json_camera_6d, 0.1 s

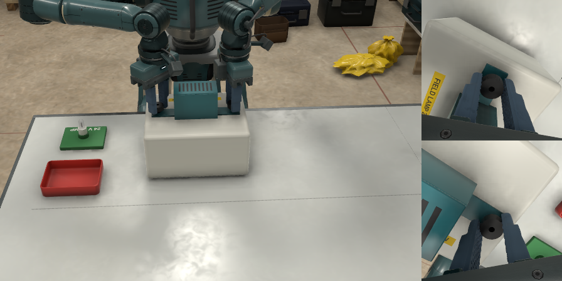R -123 -82 1198, 0 81 59, -64 45 -62, 25. L 53 -89 1207, 0 81 59, 31 56 -77, 25. Base. Camera 790, 0 -81 -59
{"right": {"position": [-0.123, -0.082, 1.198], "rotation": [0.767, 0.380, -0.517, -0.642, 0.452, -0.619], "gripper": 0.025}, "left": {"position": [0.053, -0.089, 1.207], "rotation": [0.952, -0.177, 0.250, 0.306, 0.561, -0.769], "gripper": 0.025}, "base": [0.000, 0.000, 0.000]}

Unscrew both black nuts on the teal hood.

{"right": {"position": [-0.123, -0.083, 1.199], "rotation": [0.698, 0.424, -0.577, -0.716, 0.412, -0.564], "gripper": 0.017}, "left": {"position": [0.053, -0.089, 1.207], "rotation": [0.979, -0.115, 0.168, 0.203, 0.575, -0.792], "gripper": 0.017}, "base": [0.000, 0.000, 0.000]}
